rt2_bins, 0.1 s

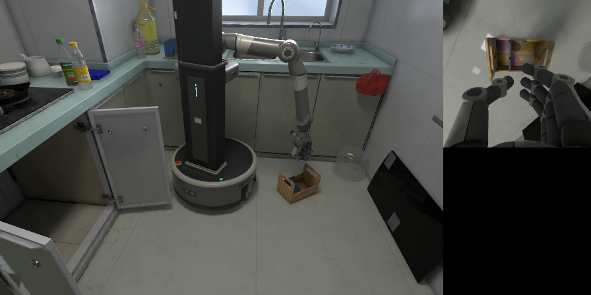R 203 -535 322, 8 -7 -99, 83 -55 11, 13, tips 0 -19 176, 30 17 178, 0 17 178, -30 17 178. Base. Camera -1214 -765 1253, 73 42 -54, 50 -87 0

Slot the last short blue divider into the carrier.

0 130 130 131 128 128 129 231 128 128 128 128 129 128 128 129 128 128 129 128 128 128 128
